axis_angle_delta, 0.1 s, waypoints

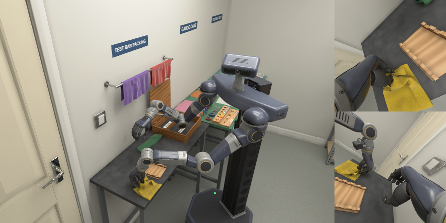R 553 -205 992, 32 19 -93, 80 47 38, 49, tips 15 15 125, 22 79 126, 4 79 125, -13 79 122, -28 82 110. L 628 -7 827, -14 19 -97, -56 79 24, 0, tips 14 -44 124, 22 -53 126, 3 -50 127, -13 -47 122, -27 -49 109. Base. Camera 901 944 1831, -36 -80 -48, -91 41 1

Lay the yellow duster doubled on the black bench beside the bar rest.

right position: 0.0 0.1 0.0; rotation: 0.22 0.01 0.98 0.9; gripper: 4.9; thumb: 0.0 0.0 0.0; index: 0.0 0.0 0.0; middle: 0.0 0.0 0.0; ring: 0.0 -0.1 0.0; little: 0.0 0.0 0.0
left position: 0.2 -0.4 0.1; rotation: 0.81 0.59 -0.06 0.5; thumb: 0.2 -0.6 -0.4; index: -0.1 0.2 -0.2; middle: 0.1 -0.2 -0.3; ring: 0.0 -0.9 0.0; little: -0.1 -0.8 0.0
base: 0.0 0.0 0.0
